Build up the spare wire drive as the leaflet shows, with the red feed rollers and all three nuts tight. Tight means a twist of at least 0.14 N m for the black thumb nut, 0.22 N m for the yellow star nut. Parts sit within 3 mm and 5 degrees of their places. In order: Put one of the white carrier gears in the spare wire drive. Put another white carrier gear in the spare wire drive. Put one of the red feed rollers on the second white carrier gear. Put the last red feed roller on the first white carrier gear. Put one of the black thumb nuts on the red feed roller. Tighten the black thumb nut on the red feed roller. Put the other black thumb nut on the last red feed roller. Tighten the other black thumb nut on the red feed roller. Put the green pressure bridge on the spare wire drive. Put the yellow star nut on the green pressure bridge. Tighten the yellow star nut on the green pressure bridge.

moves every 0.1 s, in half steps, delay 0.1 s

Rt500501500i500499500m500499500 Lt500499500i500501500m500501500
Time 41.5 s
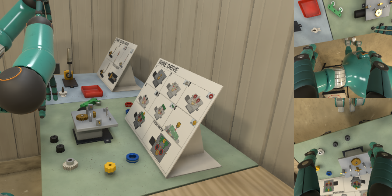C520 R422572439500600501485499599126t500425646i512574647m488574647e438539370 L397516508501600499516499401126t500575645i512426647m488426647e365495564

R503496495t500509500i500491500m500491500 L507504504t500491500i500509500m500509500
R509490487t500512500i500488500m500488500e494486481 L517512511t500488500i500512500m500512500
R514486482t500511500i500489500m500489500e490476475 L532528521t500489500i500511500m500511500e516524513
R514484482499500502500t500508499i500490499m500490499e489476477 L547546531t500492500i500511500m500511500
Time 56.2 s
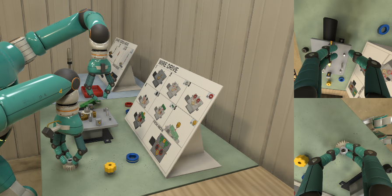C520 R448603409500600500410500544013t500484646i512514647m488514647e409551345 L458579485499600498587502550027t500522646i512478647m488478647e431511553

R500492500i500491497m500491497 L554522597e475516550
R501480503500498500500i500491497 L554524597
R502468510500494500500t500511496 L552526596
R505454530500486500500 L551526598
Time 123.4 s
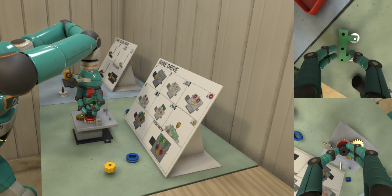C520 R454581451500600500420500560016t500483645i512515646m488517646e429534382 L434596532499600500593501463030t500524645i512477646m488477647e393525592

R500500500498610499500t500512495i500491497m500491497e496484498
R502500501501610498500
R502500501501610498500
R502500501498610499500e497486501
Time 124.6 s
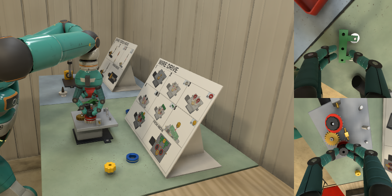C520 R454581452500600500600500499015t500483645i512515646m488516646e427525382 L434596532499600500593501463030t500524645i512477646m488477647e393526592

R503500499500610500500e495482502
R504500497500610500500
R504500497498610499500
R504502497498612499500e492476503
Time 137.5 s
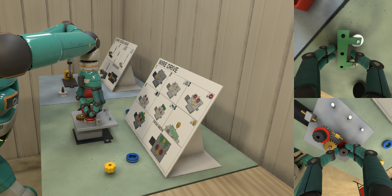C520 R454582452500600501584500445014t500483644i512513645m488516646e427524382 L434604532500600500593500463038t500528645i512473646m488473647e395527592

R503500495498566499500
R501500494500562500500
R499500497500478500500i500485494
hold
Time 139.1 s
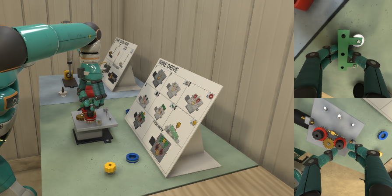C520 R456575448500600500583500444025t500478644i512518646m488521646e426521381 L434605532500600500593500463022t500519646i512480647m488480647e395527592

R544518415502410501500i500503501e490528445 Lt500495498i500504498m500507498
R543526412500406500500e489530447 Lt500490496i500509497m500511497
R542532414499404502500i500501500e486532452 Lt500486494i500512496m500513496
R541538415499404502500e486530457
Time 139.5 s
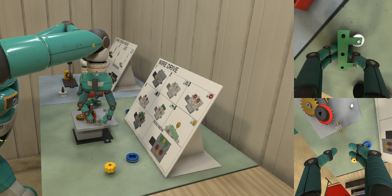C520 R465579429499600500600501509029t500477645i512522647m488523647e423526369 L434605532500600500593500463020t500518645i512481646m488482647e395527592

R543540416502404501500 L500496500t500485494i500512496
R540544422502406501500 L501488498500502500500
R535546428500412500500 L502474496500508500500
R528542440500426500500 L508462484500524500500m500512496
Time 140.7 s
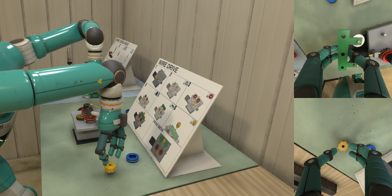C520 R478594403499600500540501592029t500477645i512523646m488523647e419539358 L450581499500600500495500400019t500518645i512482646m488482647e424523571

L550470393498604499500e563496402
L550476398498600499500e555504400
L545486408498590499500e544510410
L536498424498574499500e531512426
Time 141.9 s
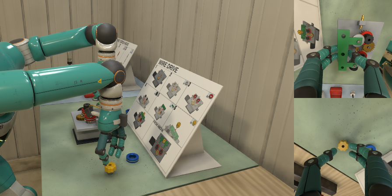C520 R478594403499600500540501592029t500477645i512523646m488523647e419539358 L466576466500600500408500462019t500518645i512482646m488482647e443526536

hold
R500502500t500493500i500507500m500507500 L500500500501502498500
R498506499 L499504502502504496500
R498510499 L499508502500504496500
R499510497e496498495 L499510502
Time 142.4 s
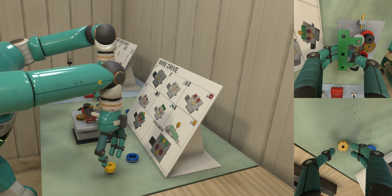C520 R478595403499600500540501592040t500471645i512528646m488528647e419539358 L466577466502600500407502463019t500518645i512482646m488482647e443526536

R498508499 L499510502
R498508499501498498500 L500508500
R500510500 L500508500
R500510500 L500510500
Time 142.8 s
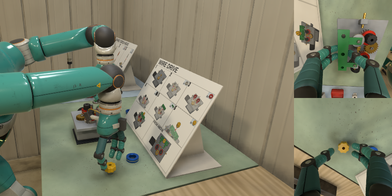C520 R478598402500600500539500592043t500470645i512529646m488530647e419539357 L466579466502600500407502464019t500518645i512482646m488482647e443527537

R500510500 L500510500
R500508500 L498508499
R500508500 L498508499
R500510500 L500508500
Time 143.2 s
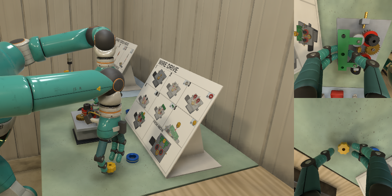C520 R478600402500600500539500592043t500470645i512529646m488530647e419540357 L466582466502600500407502464019t500518645i512482646m488482647e444528537

R499510502 L500508500
R499510502 L500508500
R498508499 L500510500
L500510500
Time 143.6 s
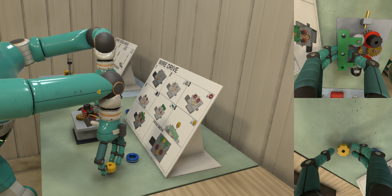C520 R478602402500600500539500592043t500470645i512529646m488530647e419541357 L466584466502600500407502464019t500518645i512482646m488482647e444529537

L500508500
L498508499
L498508499
L500510500
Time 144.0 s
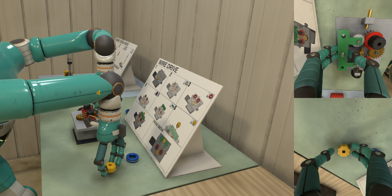C520 R478602402500600500539500592043t500470645i512529646m488530647e419542357 L466586466502600500407502464019t500518645i512482646m488482647e444530537

L500508500
hold
hold
R502502501t500504500i500495500m500495500 Lt500492497i500507498m500507498
R502504501 L499500502t500499500i500501500m500501500
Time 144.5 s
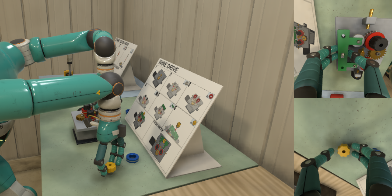C520 R477602402500600500539500592043t500470645i512529646m488530647e419542357 L466587466502600500407502464019t500518645i512482646m488482647e444531537

Rt500504500m500495500 L499492502t500501500i500499500m500499500
Rt500504500i500495500m500495500 L497482501t500503500i500497500m500497500
Rt500504500i500495500m500495500 L495468506t500503500i500497500m500497500
Rt500504500m500495500 L488460519t500506500i500494500m500494500e491472518
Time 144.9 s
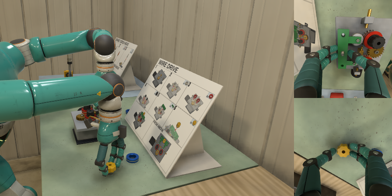C520 R478603402500600500539500592031t500475645i512523646m488523647e419542357 L465584466502600500407502464024t500520645i512479647m488479647e444530537

Rt500504500i500495500m500495500 L473460544501500503500i500496500
Rt500499500i500495500m500499500 L458462569t500504500
Rt500501500i500499500m500498499 L451466583
Rt500506498i500497499m500495498 L448468588501500503500
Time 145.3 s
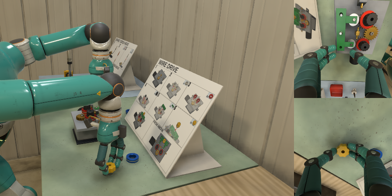C520 R478602402500600500539500592027t500476646i512520647m488521647e419542357 L458576478502600500407502464034t500526645i512475647m488474647e440525547

R498498499t500511497i500495498m500492498 L446472589
R500494500t500509497i500495498m500494498 L446474589500500504500
R500482504500494500500t500509497i500494498m500493498 L446478587e431486577
R499472511500484500500 L453482579
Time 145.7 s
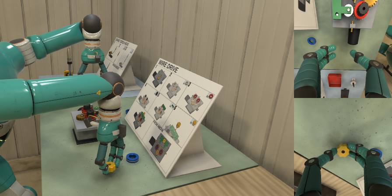C520 R478601402500600500539500592025t500478645i512520646m488520647e419542357 L447570498500600500407500464035t500526645i512475647m488474647e428523566

R495466527500462500500m500492498 L465488561
R491460545500436500500 L477494540
R490454560502414501500t500509497e516478531 L488498519
R489452571502402501500t500510497i500493497m500491497e518476539
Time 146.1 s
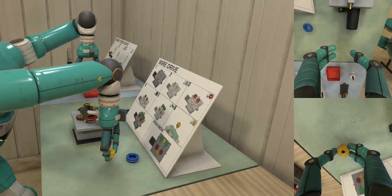C520 R476593410500600500502500600025t500478645i512520646m488520647e420539359 L440568509500600500407500464035t500526645i512475647m488474647e416521578

R487452579500396500500t500511496i500492497m500490497e521480547
R486454580500394500500t500512496i500491497e523484552
R488458581502396501500e520484553
R487460583502396501500e521484560
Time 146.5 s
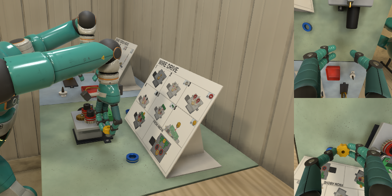C520 R473583427500600500430500572024t500478645i512519646m488520647e425534369 L439568509499600500407499464035t500526645i512475647m488474647e415521578

R484462584500394500500e519486564
R483468586500394500500e518486570
R484474588500396500500e514490570
R484478588502396501500e512492573
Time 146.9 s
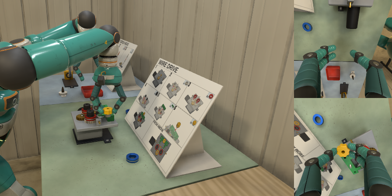C520 R470575446500600500400500499024t500478645i512519646m488520647e429531383 L439568509499600500407500464035t500526645i512475647m488474647e415521578

R486490580502404501500e509494570
R489498571500418500500
R492506552501438498500
R494508533501460498500
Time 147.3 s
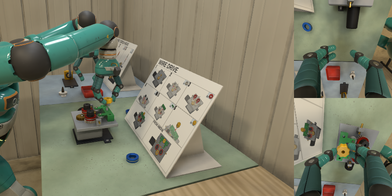C520 R467573463500600500423500437024t500478645i512519646m488520647e431530398 L439568509499600500407499464035t500526645i512475647m488474647e415521578

R497506514500480500500
hold
hold
hold
hold
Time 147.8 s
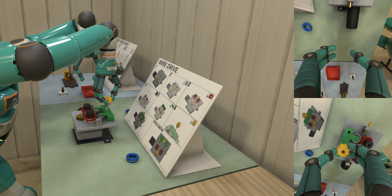C520 R467574466500600500432500427024t500478645i512519646m488520647e431531402 L439568509499600500407499464035t500526645i512475647m488474647e415521578

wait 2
R498502499
R496506500503500499500
R496510500
R498510499
R500510500
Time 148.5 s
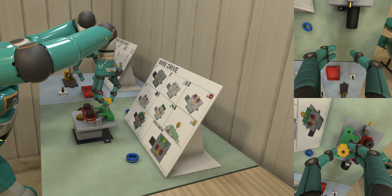C520 R466576466500600501432501427024t500478645i512519646m488520647e432532401 L439568509499600500407499464035t500526645i512475647m488474647e415521578

R500512500
R500512500
R500510500
R500508500
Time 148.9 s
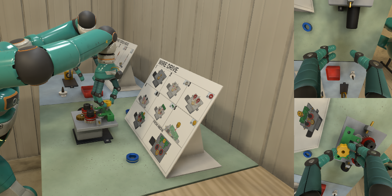C520 R466578466500600501432501427024t500478645i512519646m488520647e432533400 L439568509499600500407499464035t500526645i512475647m488474647e415521578

hold
R500500500
hold
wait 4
R500500500500504500500
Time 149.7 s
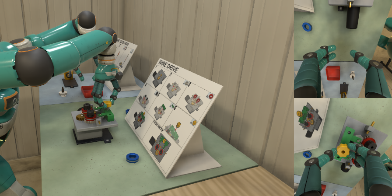C520 R466579466500600501432501427024t500478645i512519646m488520647e432534400 L439568509499600500407499464035t500526645i512475647m488474647e415521578

R500500500500522500500
R500500500500546500500
R500500500500576500500
R500500500502600501500e499492497
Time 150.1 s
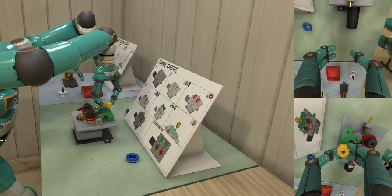C520 R466579466500600501420501440024t500478645i512519646m488520647e432534400 L439568509499600500407499464035t500526645i512475647m488474647e415521578

R500500500502608501500
R502500501500610500500
R502502501499610502500t500511496i500493498m500491497
R502502501499610502500e497492501
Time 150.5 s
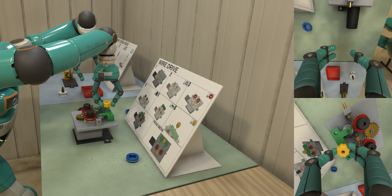C520 R467579466501600502401500515024t500478645i512519646m488520647e432533400 L439568509499600500407499464035t500526645i512475647m488474647e415521578

R502500501500610500500
R500500500500610500500
R500502500502610501500e499492497
R502502501502610501500
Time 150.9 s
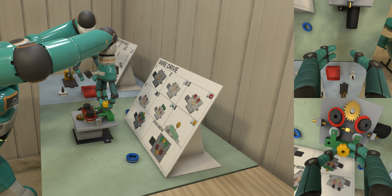C520 R467579466501600501445499584024t500478645i512519646m488520647e431531400 L439568509499600500407499464035t500526645i512475647m488474647e415521578

R502500501500610500500
R502500501500610500500e499492502
R502502501500610500500
R500502500502610501500e498488499
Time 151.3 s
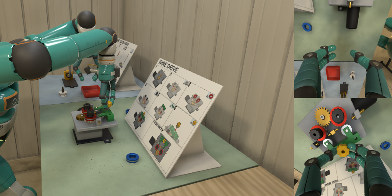C520 R467579466501600501525498597024t500478645i512519646m488519646e431529400 L439568509499600500407500464035t500526645i512475647m488474647e415521578

R501500498502610501500
R501502498500610500500
R501502498499610502500e498488504
R500502500499610502500
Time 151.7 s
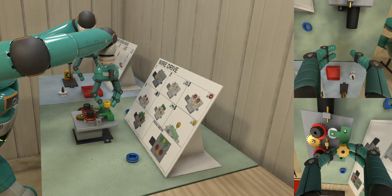C520 R466579466501600502589499546024t500478645i512519646m488519646e431527400 L439568509499600500407499464035t500526645i512475647m488474647e415521578

R500502500500610500500
R501502498500610500500e498488499
R501502498500610500500
R500502500500610500500
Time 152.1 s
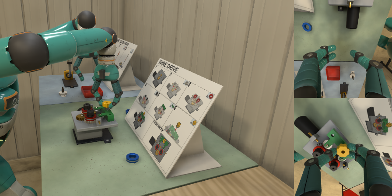C520 R466579466500600501594500465024t500478645i512519646m488519646e430524400 L439568509499600500407500464035t500526645i512475647m488474647e415521578

R501502498500610500500e496486500
R501502498500610500500
R500502500500610500500e495484502
R500502500502602501500
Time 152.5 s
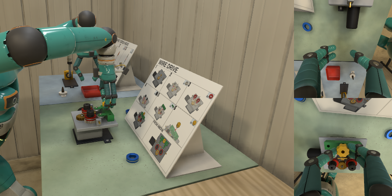C520 R466579466501600501537501407024t500478645i512519646m488519646e429522400 L439568510499600500407499464035t500526645i512475647m488474647e415521578

R501502498499564502500
R501502498499522502500
R501502498500504500500
hold
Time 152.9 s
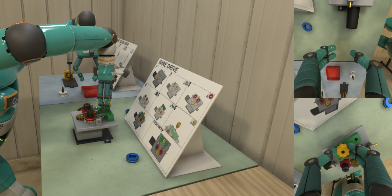C520 R466579466500600501488501401024t500478645i512519646m488519646e429520401 L439568510499600500407499464035t500526645i512475647m488474647e415521578

hold
R501502498500490500500t500509497i500495498m500494498
R501502498500474500500t500503499i500498499m500498499
R501502498500438500500t500499500i500501500m500501500e502504501
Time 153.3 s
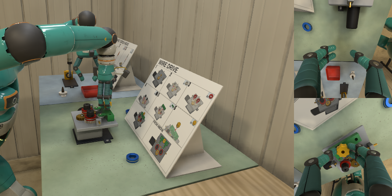C520 R466579466500600502490502400024t500478645i512519646m488519646e429520400 L439568509499600500407499464035t500526645i512475647m488474647e415521578

R501502498500404500500t500498500i500502500m500502500
R500500500501388498500t500497500i500504500m500504500
R500500500501384498500i500503500m500503500e505514498
R502500501500384500500
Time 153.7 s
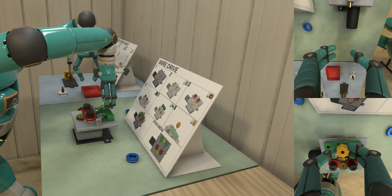C520 R466579466500600502551501414030t500474645i512521646m488521646e429523400 L439568509499600500407499464035t500526645i512475647m488474647e415521578

R502500501500386500500t500501500i500502500m500503500
R500500500501386498500t500501500i500502500e504512497
R500500500501386498500
R500498500499386497500
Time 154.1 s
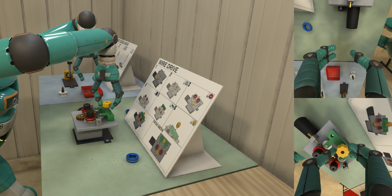C520 R467579466500600502599500484033t500474645i512524646m488524646e430526400 L439568509499600500407499464035t500526645i512475647m488474647e415521578

R499500502498386499500t500499500e503510504
R501500503500386500500i500501500
R502500501500388500500e502508501
R500500500500388500500
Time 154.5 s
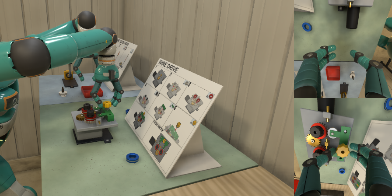C520 R467579466500600502576499565034t500474645i512525646m488525646e431528400 L439568509499600500407499464035t500526645i512475647m488474647e415521578

R500500500500386500500
R500500500501386498500e501504498
R500502500501386498500
R500500500498386499500
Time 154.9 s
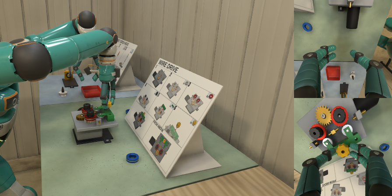C520 R467579466500600502500498600035t500473645i512525646m488525646e431530400 L439568509499600500407499464035t500526645i512475647m488474647e415521578

R500502500498386499500
R499500502500386500500e500504500
R499500502500386500500
R500498500501386498500
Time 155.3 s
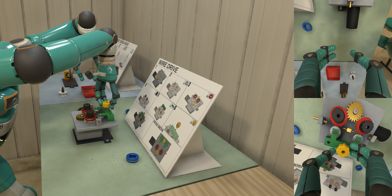C520 R467579466500600502424499564035t500473645i512525646m488525646e432532400 L439568509499600500407499464035t500526645i512475647m488474647e415521578

R500500500501386498500
R502500501499386497500e500502500
R500500500498386499500
R500500500500388500500
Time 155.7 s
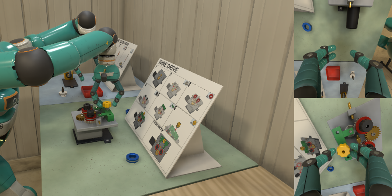C520 R467579466501600502401501483035t500473645i512525646m488525646e432534400 L439568509499600500407499464035t500526645i512475647m488474647e415521578

R499500502500396500500e500504500
R500500500500434500500
R500500500500476500500
hold
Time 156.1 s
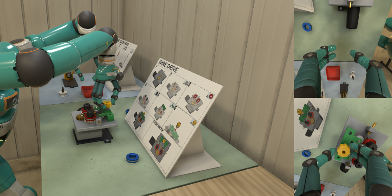C520 R467579466500600502436501423035t500473645i512525646m488525646e432534400 L439568509499600500407499464035t500526645i512475647m488474647e415521578

hold
R500500500500506500500t500503500i500497500m500496500
R500500500500520500500t500504500
R503500499500558500500i500496500m500496500
